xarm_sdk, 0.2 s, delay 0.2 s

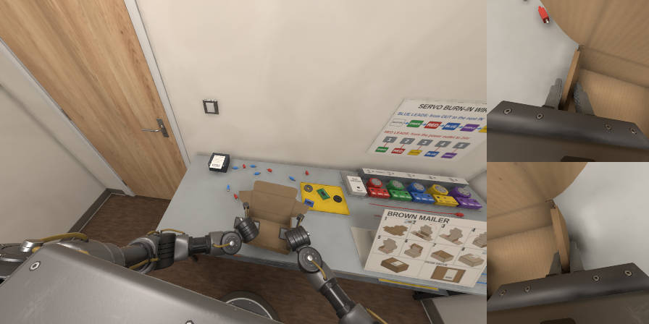R 477 -116 827, 42 0 -91, 0 -100 0, 8. L 479 97 842, 51 13 -85, 10 -99 -9, 25. Base. Camera 128 21 1641, 68 18 -71, 26 -97 0
right.set_servo_cartesian([477.2, -116.1, 826.6, 179.7, -25.1, 0.2])
right.set_gripper_position(65)
left.set_servo_cartesian([479.0, 96.7, 841.5, -174.0, -31.1, 2.4])
left.set_gripper_position(191)
base.move(0.0, 0.0, 0.0)

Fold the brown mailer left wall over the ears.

right.set_servo_cartesian([477.5, -115.0, 826.4, 179.6, -25.0, 0.1])
right.set_gripper_position(0)
left.set_servo_cartesian([481.6, 106.3, 832.7, -165.5, -32.2, -7.4])
left.set_gripper_position(198)
